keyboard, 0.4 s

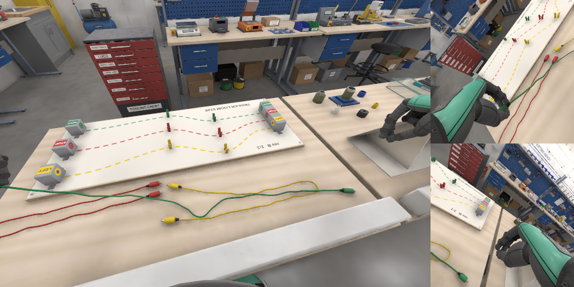R 418 264 276, -1 99 11, -12 -11 99, 0, tips 15 42 124, 24 53 125, 6 52 125, -10 41 60, -21 40 54. L -441 282 158, -3 99 -15, -15 -16 -98, 8, tips 15 -35 125, 24 -57 125, 7 -58 125, -10 -43 56, -22 -41 51. Base. Head 0 42. Camera 471, 0 73 69, 100 0 0

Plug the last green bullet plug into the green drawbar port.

R> a6 f60 s16 k2 e4 z24 thumb 0 -9 0 index -1 8 0 middle 0 8 -1 ring 0 0 3 little -1 0 2 L> x8 thumb 1 1 1
